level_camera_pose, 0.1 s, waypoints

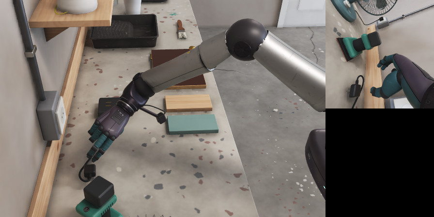R -184 740 762, -60 78 -17, -18 -34 -92, 61, tips 15 9 124, 24 85 125, 6 85 125, -10 40 66, -22 39 59. Camera 875, 0 61 79, 100 -1 0
R454685440440578483482466408061t500500500i500500500m500500500r500500500l500500500

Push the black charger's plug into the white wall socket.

R451693446447584486509490401060t500501500i500500499r500500499l501500499
